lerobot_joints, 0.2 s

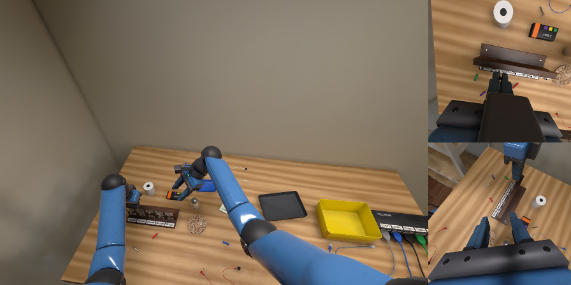R joints -16 31 64 39 -90 82, 572 73 235, -12 62 -78, 91 38 16, 44. L joints 8 19 75 4 -84 -23, 593 272 145, 19 -4 -98, -25 -97 -1, 7. Torso joints 845. Base. Camera 111 -10 973, 70 -9 -71, -13 -99 0
{"right_j1.pos": -16.3, "right_j2.pos": 31.2, "right_j3.pos": 63.8, "right_j4.pos": 38.6, "right_j5.pos": -90.5, "right_j6.pos": 82.5, "right_grip.pos": 47, "left_j1.pos": 7.8, "left_j2.pos": 19.5, "left_j3.pos": 74.6, "left_j4.pos": 3.6, "left_j5.pos": -83.6, "left_j6.pos": -22.6, "left_grip.pos": 7, "t1.pos": 845.0, "forward.pos": 0.0, "left.pos": 0.0, "turn_left.pos": 0.0}

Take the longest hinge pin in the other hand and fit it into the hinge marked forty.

{"right_j1.pos": -16.3, "right_j2.pos": 31.3, "right_j3.pos": 63.8, "right_j4.pos": 38.6, "right_j5.pos": -90.4, "right_j6.pos": 82.4, "right_grip.pos": 47, "left_j1.pos": 7.9, "left_j2.pos": 19.4, "left_j3.pos": 73.9, "left_j4.pos": 3.6, "left_j5.pos": -82.8, "left_j6.pos": -22.7, "left_grip.pos": 0, "t1.pos": 845.0, "forward.pos": -0.1, "left.pos": 0.0, "turn_left.pos": 0.0}
